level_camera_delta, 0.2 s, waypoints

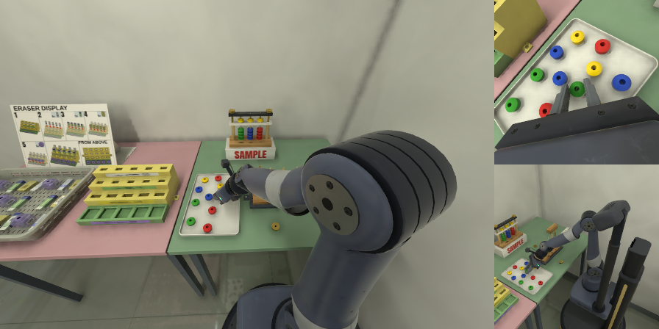R -110 515 423, -53 76 37, 58 0 81, 29. Base. Camera 539, 0 65 76, 100 0 0

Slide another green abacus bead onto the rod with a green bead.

R501488500500500500495 B500500500
